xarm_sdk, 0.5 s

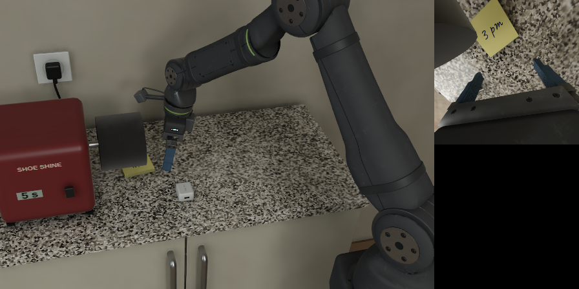R 350 -514 42, 17 -4 -98, -23 -97 0, 110. Camera 541 514 864, -23 -76 -61, -96 26 5
arm.set_servo_cartesian([350.4, -514.3, 42.5, 179.9, -10.1, -13.4])
arm.set_gripper_position(850)

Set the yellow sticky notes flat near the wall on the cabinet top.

arm.set_servo_cartesian([353.2, -515.3, 32.2, 179.9, -10.1, 5.8])
